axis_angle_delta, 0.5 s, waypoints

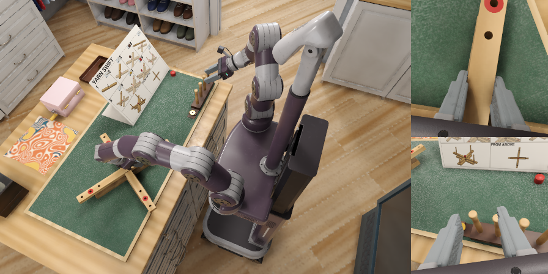R 343 -318 216, 77 29 -57, 35 -94 -1, 46. L 496 138 66, -22 -39 -89, -87 50 0, 31. Base. Camera -36 528 1214, 22 -46 -86, -92 -39 -3

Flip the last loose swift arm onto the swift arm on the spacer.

right position: 0.0 0.0 0.0
left position: 0.0 0.0 -0.4; rotation: 0.81 -0.59 -0.04 0.2; gripper: 4.8
base: 0.0 0.0 0.0
